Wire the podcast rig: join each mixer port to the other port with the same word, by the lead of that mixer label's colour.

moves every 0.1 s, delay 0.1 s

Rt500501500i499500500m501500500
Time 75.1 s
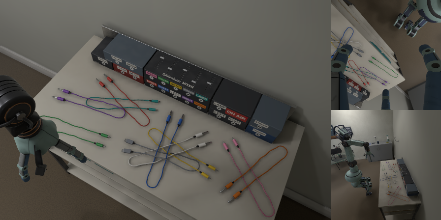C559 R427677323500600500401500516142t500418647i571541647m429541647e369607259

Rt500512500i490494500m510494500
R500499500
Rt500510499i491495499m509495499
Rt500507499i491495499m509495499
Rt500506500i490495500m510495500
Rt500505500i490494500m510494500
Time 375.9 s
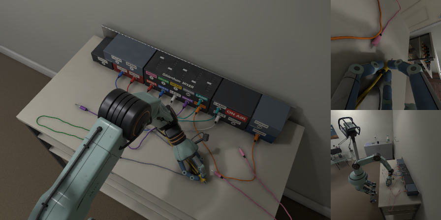C559 R535759338554553435450457424012t500486646i511506645m489511646e476653340

Rt500503499i498500500m502494498
Rt500505498i495498498m505493497
hold
Rt500503498
R500496501
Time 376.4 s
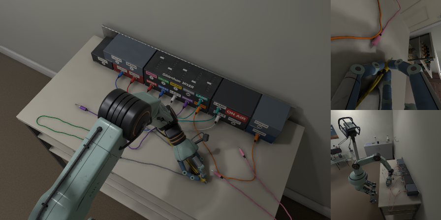C559 R535759338554553435450457424010t500488646i512506645m490510646e476653340

R498491502
R497488503500500499500t500502499i497499498m504497497
R498489503t500502499i499499499m503498498
R499493502
hold
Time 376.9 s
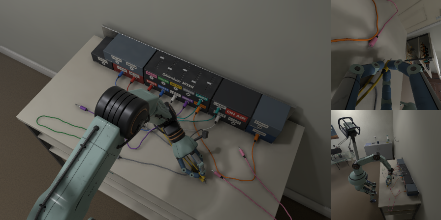C559 R534754339554553435450458424009t500488646i511506645m489508646e475650340

hold
hold
R498498502499498499500t500507497i492495496m510495495
R496495505497496497500t500514492i483490489m519490488
R493491508494492495500i483490489m519489488
R491488510492490492500t500514492i482491488m519488487
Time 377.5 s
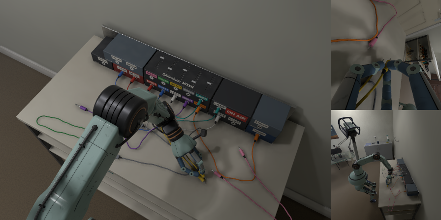C559 R534753340557550435451457424007t500489645i510504644m491509645e473649340

R489485512492488491500t500514493i481491488m518486487
R489485513491487491500t500515492i480491487m518486486
R488486514492486491500t500516491i479490486m519485485
R487489515494485493500t500517490i478490484m520484484
R487491517497484496500t500516491i479491486m519485485
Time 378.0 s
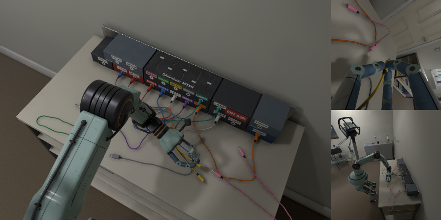C559 R528745347578531445462453420006t500490645i510503644m492509645e465649344

R487494518498483498500
R487495519499482499500
R487495520500482500500t500515491m518485486
R486495519500482500500
R486495519500481500500
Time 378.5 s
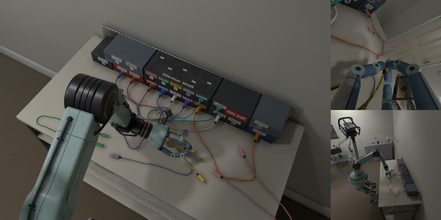C559 R521741357592526472487451414006t500490645i510503644m492509645e456644346

R487495520500481500500t500515492i480492487
R487495520500481500500
R488495519500482500500m517484487
R488496519500482501500
R488496520500481501500
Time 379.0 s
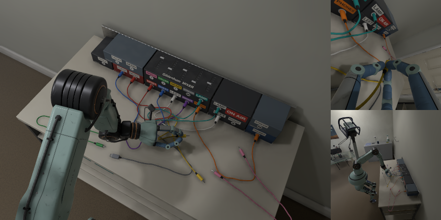C559 R514738369597525505518451414006t500489645i510504644m492509645e451639344

R489497520500481500500
R491499520500481500500
R493500520501482500500t500517490i478492485m519483485
R494500520501482500500t500519488i475490482m522482482
R495501520500481500500t500521487i473489479m524480479
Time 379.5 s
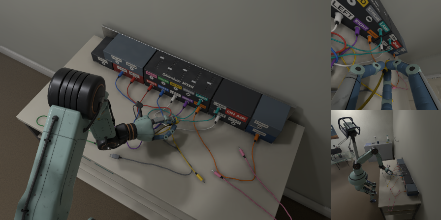C559 R508737381589526538546452426006t500489645i510504644m492509645e452636343

R495501521500481500500t500518489i476490483m522482482
R495502521500481500500t500520487i474489480m524480479
R495502521500481500500
R496502521500481500500
R498502522500482501500t500521487
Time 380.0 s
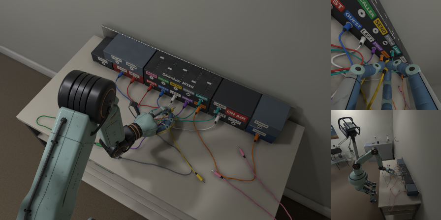C559 R504738393570526566569451446005t500490645i509504644m492509645e458636341

R500504523500483501500i473489479m524479478
R504507525500485500500
R508509526500488500500
R510509524500491500500
R509508521500493500500
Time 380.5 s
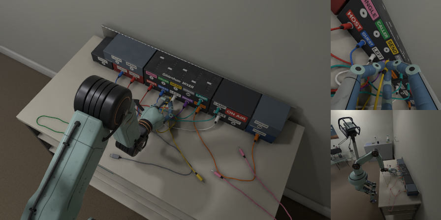C559 R504741407549526583581452468005t500490645i509504644m492509645e466640339

R507506515500496500500
R504502509500498500500
Rt500516491i479492486m518482485
Rt500514492i481494487m516483487
hold
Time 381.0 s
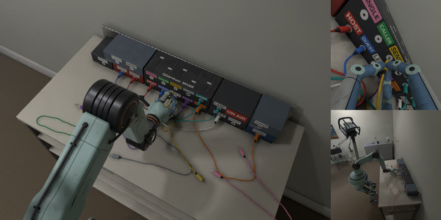C559 R506743414543526587583451474005t500490645i509504644m491509645e469644340

Ri481494488
hold
R501500502499501501500
R501500503498503502500
R502500505497504502500
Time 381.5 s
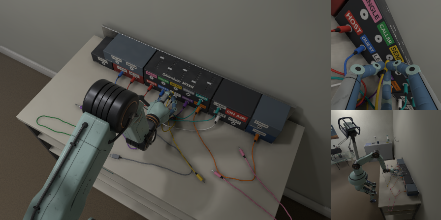C559 R507743414543527586583452473006t500489645i508504644m490508646e469643340

R502500506496503502500
R503500505497502502500
R503499504
R502500504
R502500504
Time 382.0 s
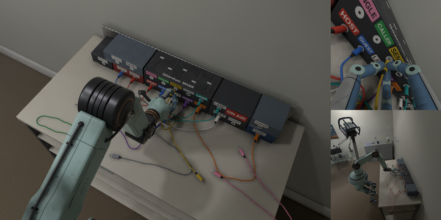C559 R508743416546532583584453472006t500489645i508504644m490508646e467641340

R503500504t499516490i480491485m521483483
R503500504t499519488i478489483m524482480
Rt499522486i475487480m528481477
Rt499522486i474487479m528481476
Rt499522486m528480475
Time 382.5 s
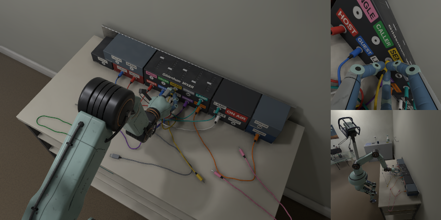C559 R508743418546532583584453472005t500490645i508504644m490508646e467642340

Rt499522486
Rt499522486
R501500502
hold
R503500505
R505500507
